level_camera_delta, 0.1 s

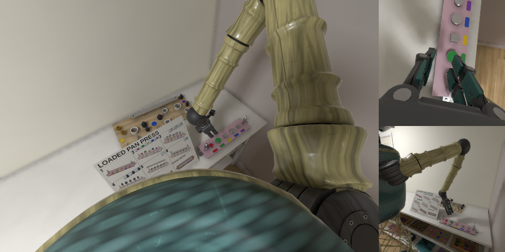R 123 739 495, 41 88 24, 49 1 -87, 35. Base. Head -20 54. Camera 846, 0 81 58, 100 0 0

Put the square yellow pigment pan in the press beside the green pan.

R476478542498514505500 B500500500 E500500
